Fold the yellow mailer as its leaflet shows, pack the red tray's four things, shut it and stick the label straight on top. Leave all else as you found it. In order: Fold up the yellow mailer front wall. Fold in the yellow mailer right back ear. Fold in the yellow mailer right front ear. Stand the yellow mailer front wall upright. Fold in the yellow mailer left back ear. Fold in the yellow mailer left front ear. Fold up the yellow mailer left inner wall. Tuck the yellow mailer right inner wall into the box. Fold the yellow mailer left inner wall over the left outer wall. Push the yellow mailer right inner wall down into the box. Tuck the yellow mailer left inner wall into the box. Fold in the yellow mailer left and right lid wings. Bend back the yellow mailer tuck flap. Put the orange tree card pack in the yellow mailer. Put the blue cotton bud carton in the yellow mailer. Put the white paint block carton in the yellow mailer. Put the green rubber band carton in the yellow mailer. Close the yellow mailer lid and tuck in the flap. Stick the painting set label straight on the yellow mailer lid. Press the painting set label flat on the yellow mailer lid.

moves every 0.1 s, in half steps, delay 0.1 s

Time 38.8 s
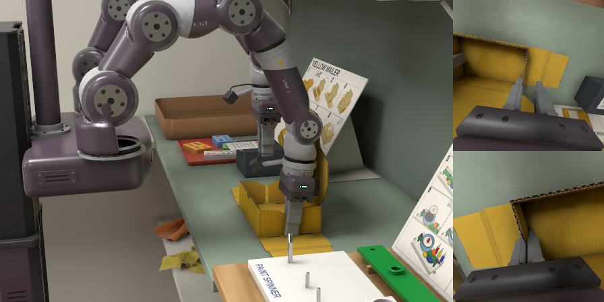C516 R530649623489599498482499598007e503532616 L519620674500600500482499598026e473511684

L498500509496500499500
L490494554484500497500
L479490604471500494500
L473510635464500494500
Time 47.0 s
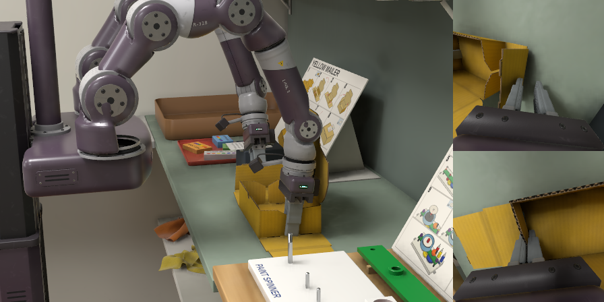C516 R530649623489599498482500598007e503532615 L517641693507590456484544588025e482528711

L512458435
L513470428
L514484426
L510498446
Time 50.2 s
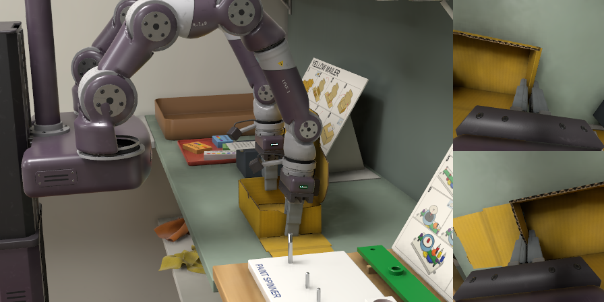C516 R530649623489599498482500598007e503532616 L521640672500600500481500598011e485524680

hold
hold
R494512498 L500522497499500502500
R494504498
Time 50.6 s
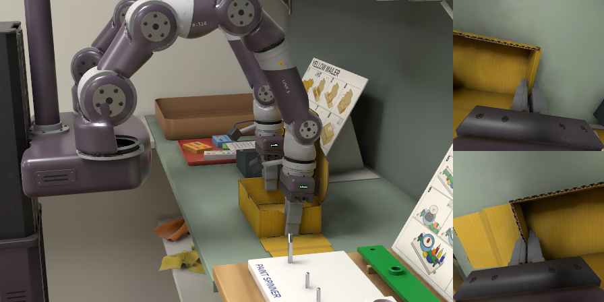C516 R530649623489599498482500598007e503532616 L521640672500600501482500598011e485525680

R497500495
R498498490497498503518
R499498489
R499498492
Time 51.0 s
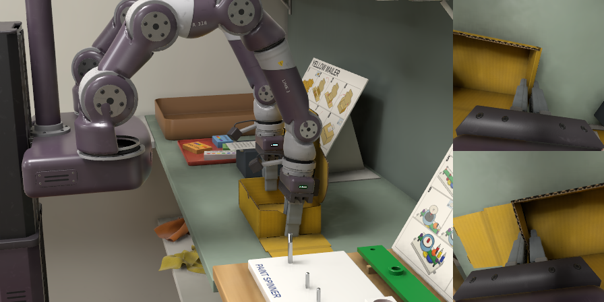C516 R529649622489599498481500598024e503532615 L521640672500600500482500598011e485524680

R500500497499500502500
R500494500
R502458501
R504422501
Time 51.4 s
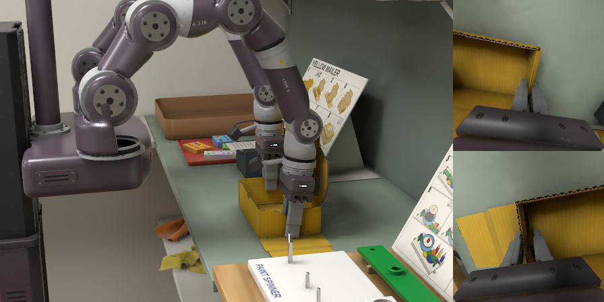C516 R529647621488599497481500598025e503531615 L521640672500600500482500598011e485524680

R506414492
R506434477502500501500
R514470439504500498500
R519508404509500495505
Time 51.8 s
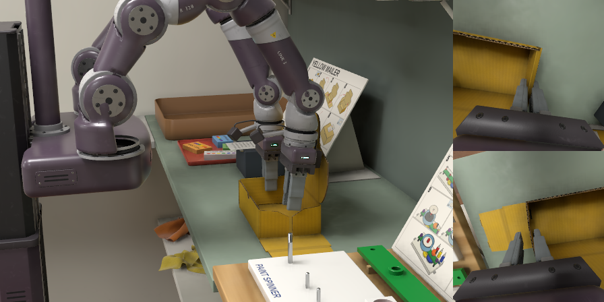C516 R530632618489599498481500598025e496521612 L521640672500600500482500598011e485525680

R523536387513502490500
R522554391514502489512
R517564416512502489500
R509566445506500492503
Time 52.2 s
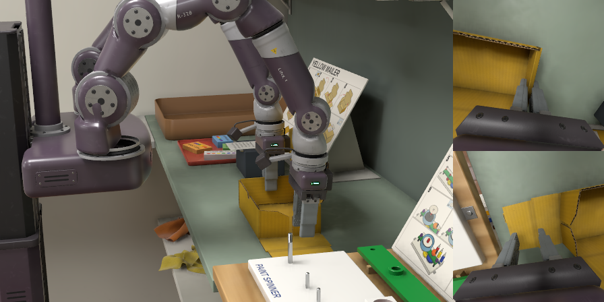C516 R534640596495600508482491598041e499524597 L521640672500600500482500598011e485524680

R506552474502500494500
R502536491
R501518498
R502506501
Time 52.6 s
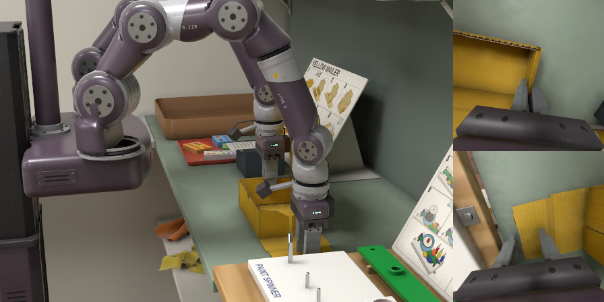C516 R535649591498599511482489598043e503532591 L521640672500600500482500598011e485524680

hold
hold
R495504509 L498520499500500500490
R492504516 L498518499
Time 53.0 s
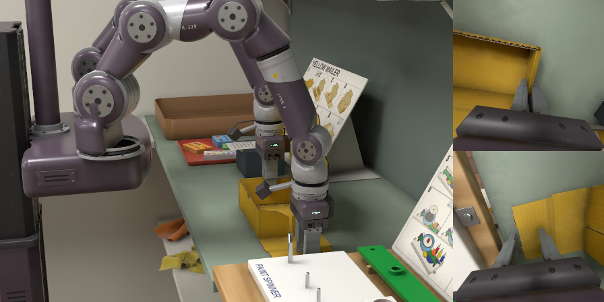C516 R535649591499600510482490598044e503532591 L521640672500600500482500598011e485525680

R492502516
R496500512502502501500
R494492511
R494480511
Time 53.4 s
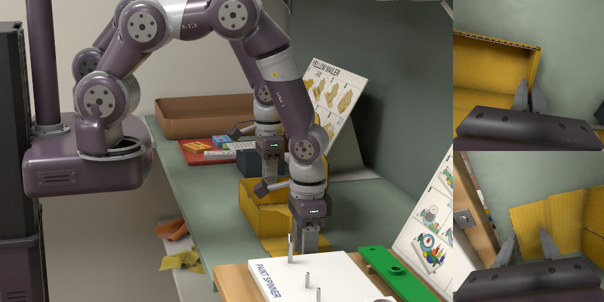C516 R534649593499600509483491598045e502531592 L521640672500600500482500598010e485524680

R494470513
R495468519
R494464526
R492464532
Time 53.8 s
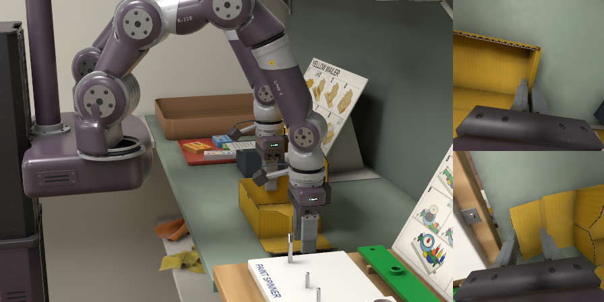C516 R534643594499600509483491598046e500527593 L521640672500600500482500598010e485524680

R491468539
R490476541
R493488531
hold
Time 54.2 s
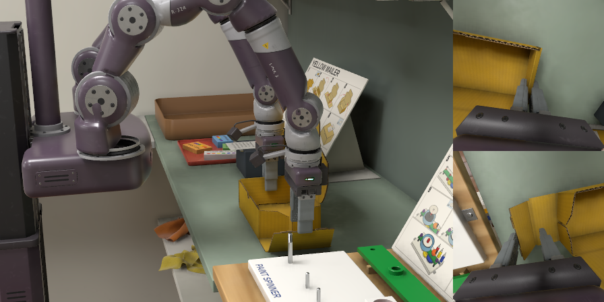C516 R533635600499600509483492598045e496521597 L521640672500600500482500598010e485524680

hold
hold
hold
R503514474
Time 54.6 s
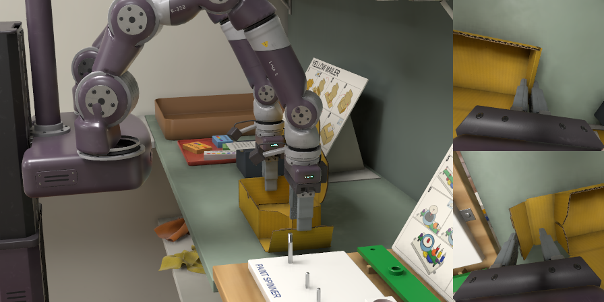C516 R533635601499600509483491598044e496520598 L521640672500600500482500598010e485524680

R507526447
R509552448
R504568473
R500540500
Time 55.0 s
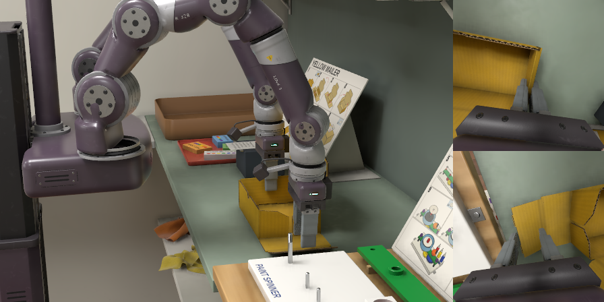C516 R534643593498599510483489598044e499525593 L521640672500600500482500598010e485524680

R498494519498500499500
R496464530494500498500
R494458536488500498500
R492466542486500499500
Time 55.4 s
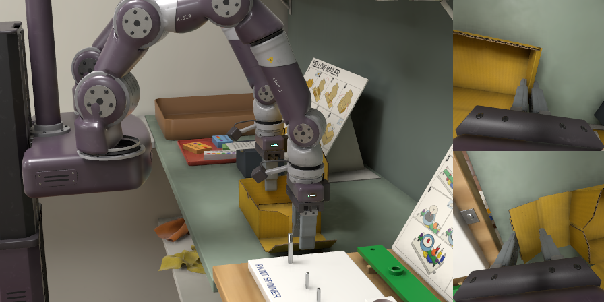C516 R533641596499600507483493598044e499526594 L521640672500600500482500598010e485524680

R494476542488500498460
R497488529493500499460
R498498512497500500471
hold
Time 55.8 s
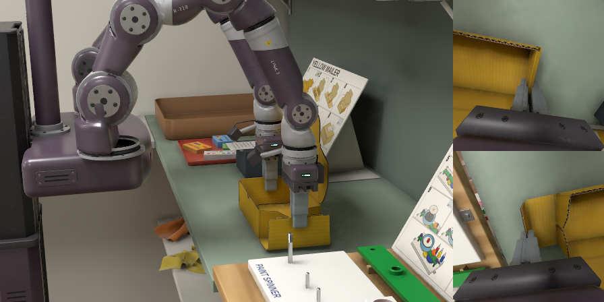C516 R532637603500600499483501598002e496521602 L521640672500600500482500598010e485524680

R499496502
R498468509
R496438520
R494428539
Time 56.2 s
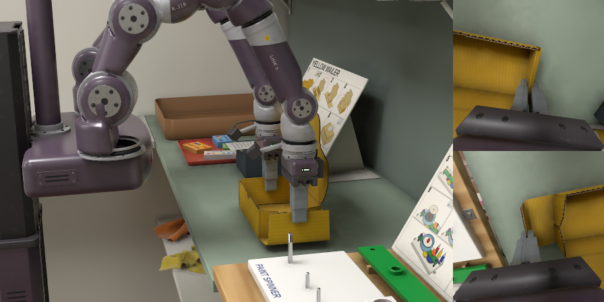C516 R532632604500600499483501598002e495519603 L521640672500600500482500598010e485524680

R491434555
R488450568
R489468571502500501524
R492484548
